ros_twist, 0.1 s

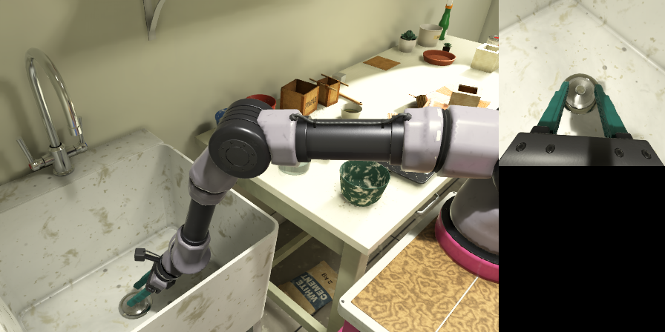R 850 295 49, 49 45 -75, 67 -74 0, 44. Camera 153 536 966, 59 -55 -59, -68 -73 0

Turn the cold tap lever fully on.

twist: {linear: {x: 0.073, y: -0.020, z: 0.243}, angular: {x: 0.13, y: -0.10, z: 0.00}}
gripper: {position: 0.041}
